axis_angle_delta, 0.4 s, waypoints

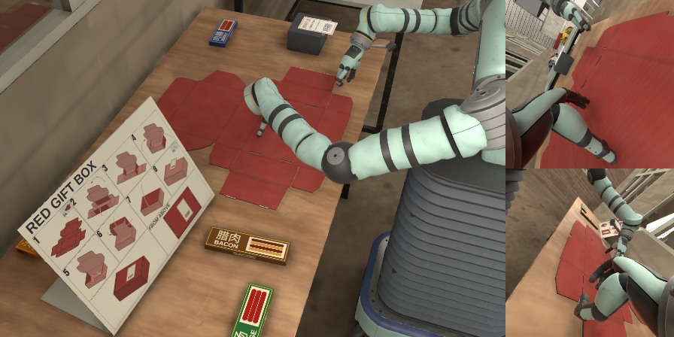R 421 -191 45, 10 14 -98, 38 91 17, 14, tips 14 20 91, 14 58 92, 5 37 62. L 591 29 29, 20 -3 -98, 3 100 -2, 81, tips 13 10 103, 18 -89 104, 3 -90 105. Base. Camera 249 1127 1033, 23 -66 -72, -94 -33 0

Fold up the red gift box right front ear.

right position: 0.0 0.0 -2.2; rotation: -0.05 0.04 1.00 7.6; gripper: 1.5; thumb: 0.0 0.0 0.0; index: 0.0 0.0 0.0; middle: 0.0 0.0 0.0
left position: 0.0 0.0 -0.7; rotation: -0.03 -0.59 0.81 0.3; thumb: 0.0 0.0 0.0
base: 0.0 0.0 0.0
